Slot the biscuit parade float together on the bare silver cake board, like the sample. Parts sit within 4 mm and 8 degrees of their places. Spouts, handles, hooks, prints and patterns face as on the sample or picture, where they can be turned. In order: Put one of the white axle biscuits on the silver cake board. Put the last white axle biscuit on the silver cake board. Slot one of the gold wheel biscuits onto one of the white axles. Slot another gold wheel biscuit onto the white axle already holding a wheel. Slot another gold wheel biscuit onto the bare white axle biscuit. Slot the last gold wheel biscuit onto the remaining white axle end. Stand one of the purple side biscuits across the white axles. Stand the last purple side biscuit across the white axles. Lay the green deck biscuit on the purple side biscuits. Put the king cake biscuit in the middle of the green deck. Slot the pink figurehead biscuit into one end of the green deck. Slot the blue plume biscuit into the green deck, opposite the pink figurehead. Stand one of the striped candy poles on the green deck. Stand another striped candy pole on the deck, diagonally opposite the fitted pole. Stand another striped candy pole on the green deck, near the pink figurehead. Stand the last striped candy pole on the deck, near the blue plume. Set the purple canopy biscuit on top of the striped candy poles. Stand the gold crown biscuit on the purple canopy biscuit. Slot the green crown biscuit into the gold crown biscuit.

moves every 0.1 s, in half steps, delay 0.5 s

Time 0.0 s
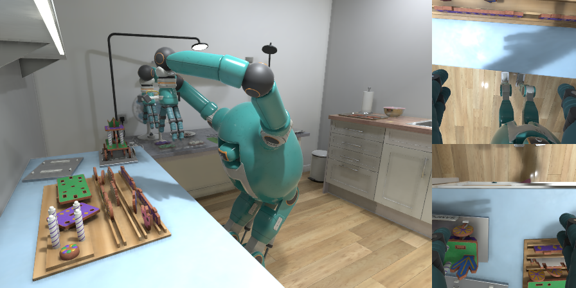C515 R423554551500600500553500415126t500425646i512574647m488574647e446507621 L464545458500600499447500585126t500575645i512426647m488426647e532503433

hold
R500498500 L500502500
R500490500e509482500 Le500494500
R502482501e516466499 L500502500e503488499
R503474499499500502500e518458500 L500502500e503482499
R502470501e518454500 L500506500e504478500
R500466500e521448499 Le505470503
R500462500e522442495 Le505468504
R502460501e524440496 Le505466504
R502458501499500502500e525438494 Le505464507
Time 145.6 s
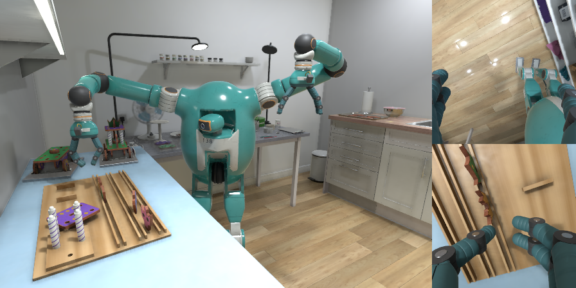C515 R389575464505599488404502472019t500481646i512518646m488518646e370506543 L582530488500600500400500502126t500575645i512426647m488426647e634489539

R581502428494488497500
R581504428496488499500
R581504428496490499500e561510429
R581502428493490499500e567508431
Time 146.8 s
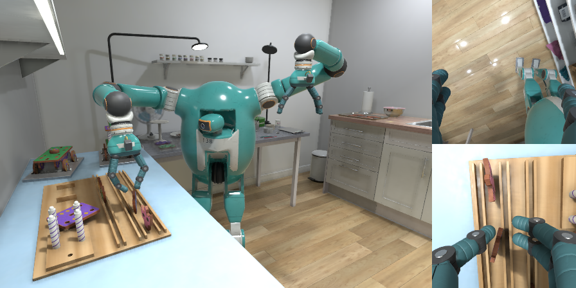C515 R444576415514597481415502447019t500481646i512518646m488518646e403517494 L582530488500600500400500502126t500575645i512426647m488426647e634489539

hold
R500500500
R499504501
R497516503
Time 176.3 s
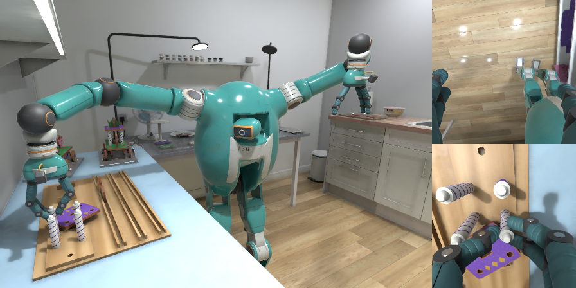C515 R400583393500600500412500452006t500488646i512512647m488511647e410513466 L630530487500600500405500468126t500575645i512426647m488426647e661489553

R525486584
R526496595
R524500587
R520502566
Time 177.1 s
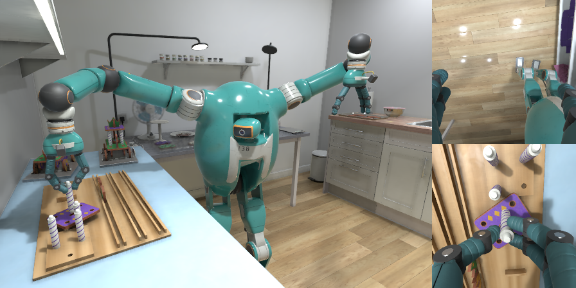C515 R405571410500600500412500452006t500488646i512512647m488511647e405501483 L630530487500600500405500468126t500575645i512426647m488426647e661489553

hold
B499500499
B492498489
R501500502 B479496472
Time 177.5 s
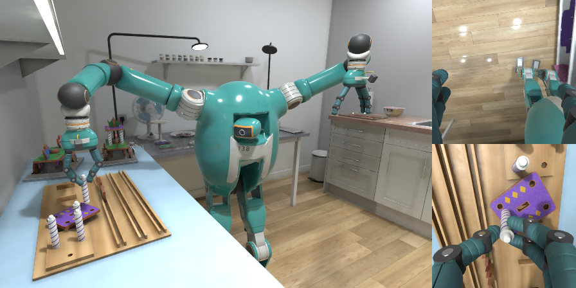C515 R408572420500600500412500452006t500488646i512512647m488511647e404496493 L630530487500600500405500468126t500575645i512426647m488426647e661489553

B469494459
B467493457
B476495468
B488497484
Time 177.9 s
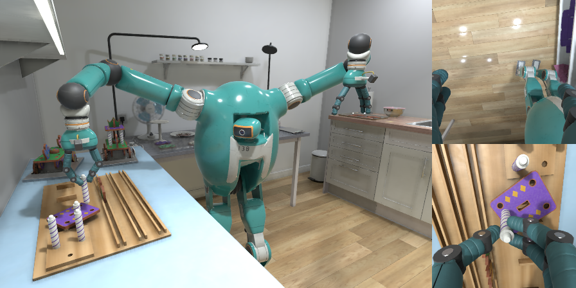C515 R408572421500600500412500452006t500488646i512512647m488511647e404496493 L629531487500600500405500469126t500575645i512426647m488426647e661489553

B492495487
B485488474
B473481457
B464477446
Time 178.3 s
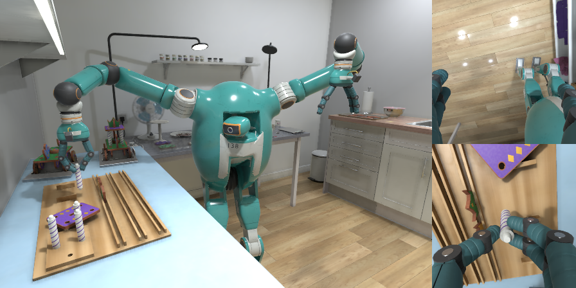C515 R388571448501600500407500463006t500488646i512512647m488511647e394496516 L616530488500600499402500480126t500575645i512426647m488426647e657489549

B462476444
B467479452
B477485467
B490493484
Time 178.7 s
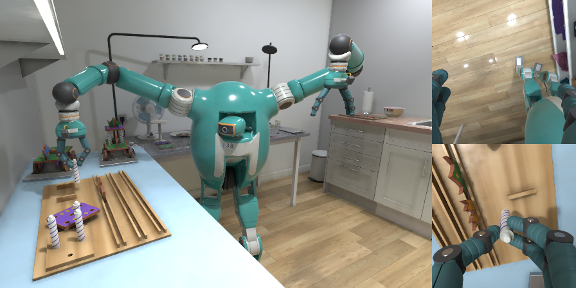C515 R379572461500600501405500469006t500488646i512512647m488511647e388497530 L609531484500600501401500486126t500575645i512426647m488426647e652489546

hold
hold
hold
hold
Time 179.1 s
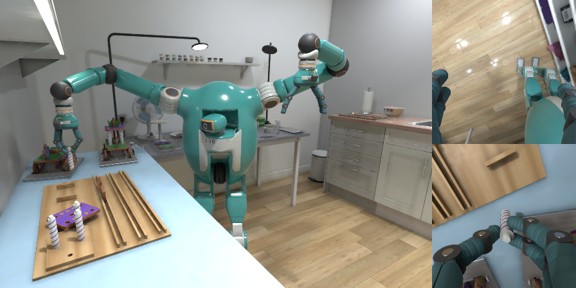C515 R353572500501600500401501485006t500488646i512512647m488511647e374496566 L584530488500600500400500502126t500575645i512426647m488426647e638489539

hold
hold
hold
R493494505500494500500
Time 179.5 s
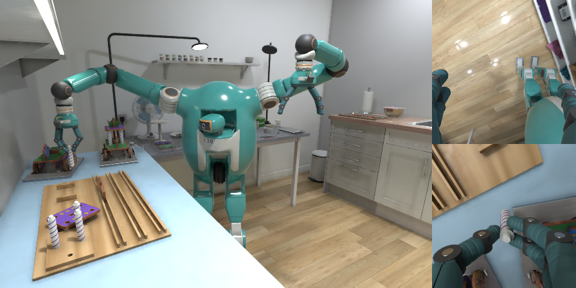C515 R352572502500600500401500486006t500488646i512512647m488511647e373496572 L583531487500600500400500504126t500575645i512426647m488426647e635489538

R485486513500486500500
R475480521500478500500
R469474526500470500500
R463470529500466500500
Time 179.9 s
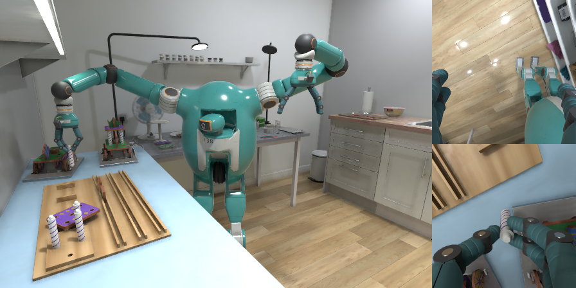C515 R352572503500600500401500486006t500488646i512512647m488511647e373496572 L582530487500600500400500504126t500575645i512426647m488426647e635489538

R462470530500466500500
R462470530500466500500
R462472530501466501500
R460480529501464501500
